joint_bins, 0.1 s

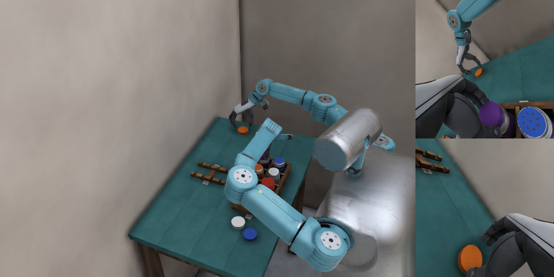R joints 105 35 -87 37 107 -60 -34, 734 -348 895, 0 0 -100, 86 50 0, 56, tips 15 11 124, 21 82 126, 4 82 125. L joints 118 -2 -90 84 76 -65 50, 516 -155 956, 0 0 -100, -74 67 0, 44, tips 15 -17 124, 21 -76 125, 4 -76 125. Torso joints 177. Base. Camera -55 914 2004, 49 -61 -62, -82 -57 -8

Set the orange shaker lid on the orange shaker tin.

125 129 129 130 127 131 128 149 128 128 128 128 128 128 128 128 128 127 129 127 131 125 130 131 79 128 128 128 128 128 128 128 128 128 128 128 128 128
